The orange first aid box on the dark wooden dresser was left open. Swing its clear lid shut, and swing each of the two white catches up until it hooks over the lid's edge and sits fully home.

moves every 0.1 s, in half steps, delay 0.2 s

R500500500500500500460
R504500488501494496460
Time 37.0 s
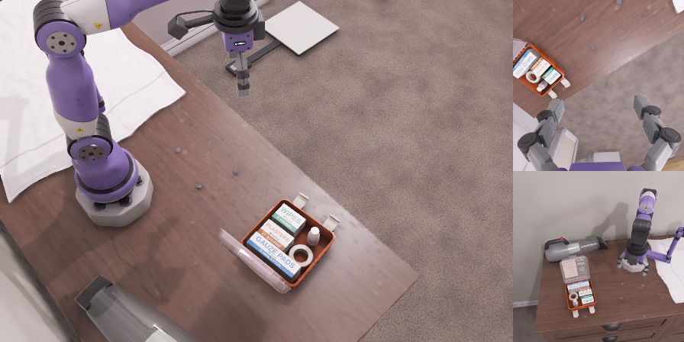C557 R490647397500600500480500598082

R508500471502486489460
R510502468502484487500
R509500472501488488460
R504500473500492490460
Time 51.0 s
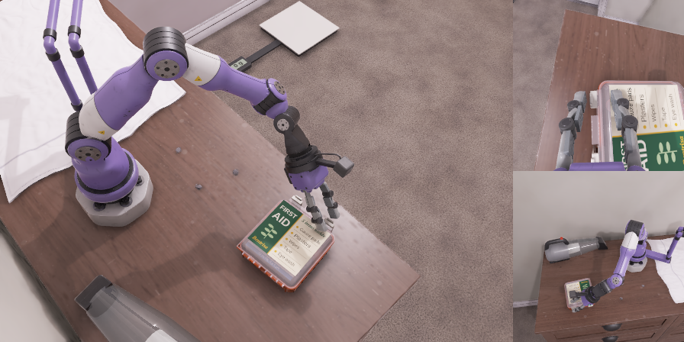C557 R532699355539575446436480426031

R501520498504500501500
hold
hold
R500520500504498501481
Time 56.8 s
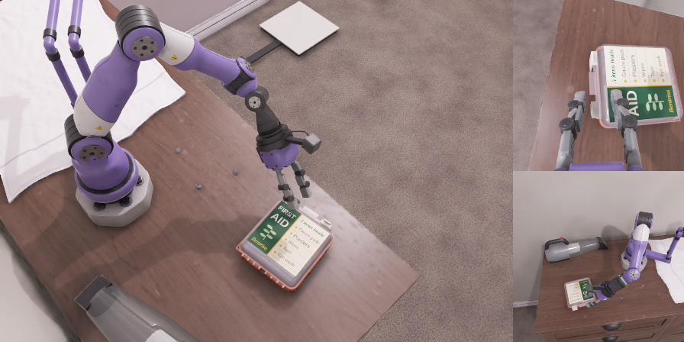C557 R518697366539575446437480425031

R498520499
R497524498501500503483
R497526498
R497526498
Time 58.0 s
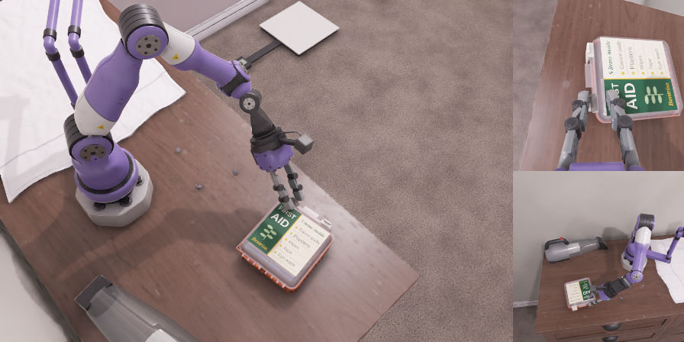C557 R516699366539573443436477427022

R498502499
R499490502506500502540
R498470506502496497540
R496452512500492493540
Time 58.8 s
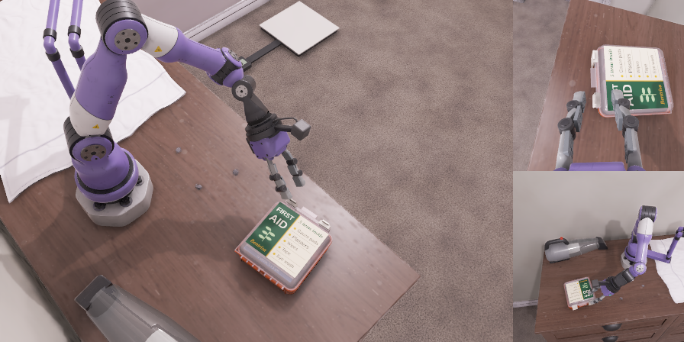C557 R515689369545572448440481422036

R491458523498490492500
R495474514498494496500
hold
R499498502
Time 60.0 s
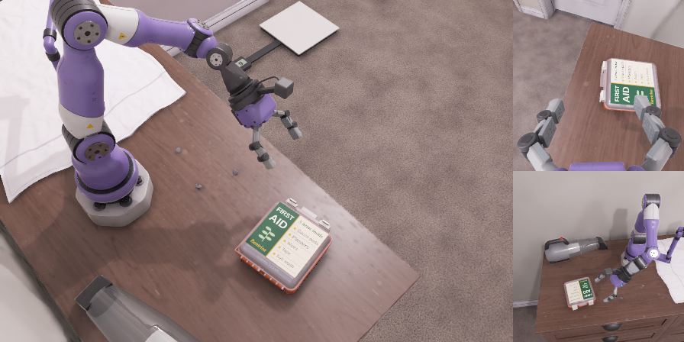C557 R512675376556567451447484417082

hold
hold
hold
hold
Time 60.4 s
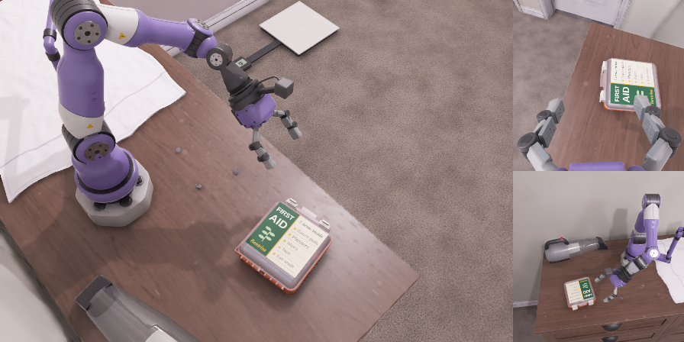C557 R512675376556567451447484417082

done
